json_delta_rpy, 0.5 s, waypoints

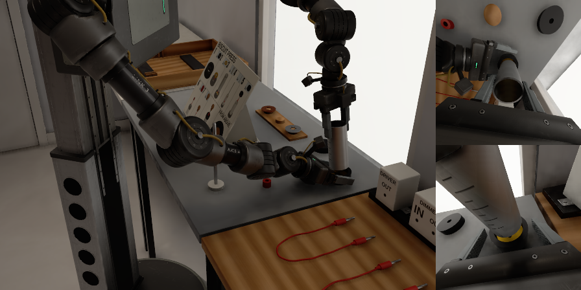R 619 129 21, 66 63 -41, 70 -72 1, 96. L 603 135 152, 15 -3 -99, 63 78 7, 53. Base. Camera 689 -1084 748, -30 83 -47, 95 32 -2

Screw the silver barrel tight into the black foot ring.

{"right": {"position": {"x": 0.1, "y": -0.3, "z": -0.2}, "grip": 0.47}, "left": {"position": {"x": -0.2, "y": -0.1, "z": 0.6}, "grip": 0.39}}
